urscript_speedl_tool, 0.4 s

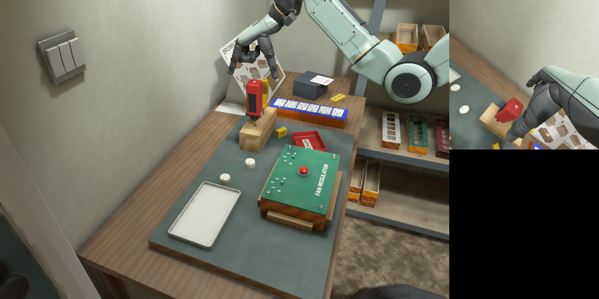R 63 369 874, 0 100 0, -94 0 34, 82, tips 19 -13 148, 20 125 149, 8 52 90, -14 49 80. Base. Camera 649, -3 60 80, 100 6 0

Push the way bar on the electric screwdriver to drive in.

speedl(in_tool([-0.006, 0.191, 0.010, 0.00, 0.00, 0.10]), a=5)
rq_move(73)
set_thumb([0.000, 0.000, 0.000])
set_index([0.000, 0.000, 0.000])
set_middle([0.000, 0.000, 0.000])
set_ring([0.000, 0.000, 0.000])
set_base([0.000, 0.000, 0.000])
